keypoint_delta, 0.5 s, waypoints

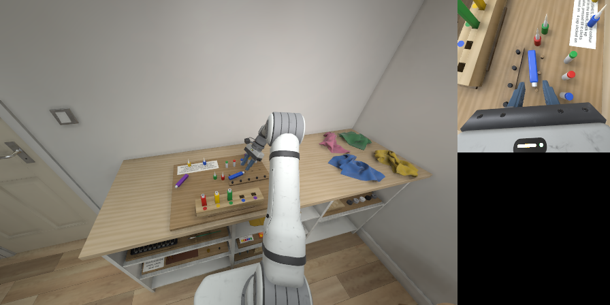R 96 602 645, -47 85 -25, -47 0 88, 36. Base. Camera 679, 0 62 79, 100 0 0

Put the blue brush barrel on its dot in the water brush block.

R485529492501502502500501502 B500500500
